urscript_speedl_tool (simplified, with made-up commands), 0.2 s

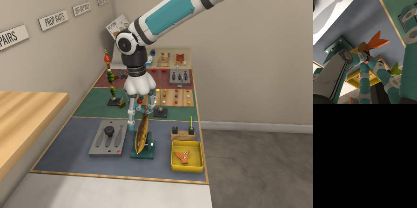R -52 415 566, 10 100 0, 99 -10 -12, 3, tips 0 -7 145, 89 -29 145, 6 8 148, -6 9 147, -90 -29 145. Base. Camera 529, -1 56 83, 100 3 0

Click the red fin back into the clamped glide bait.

speedl(in_tool([0.002, 0.000, 0.008, 0.00, 0.00, 0.00]), a=5)
rq_move(255)
set_thumb([0.000, 0.000, 0.000])
set_index([0.000, 0.000, 0.000])
set_middle([0.000, 0.000, 0.000])
set_ring([0.000, 0.000, 0.000])
set_little([0.000, 0.000, 0.000])
set_base([0.000, 0.000, 0.00])
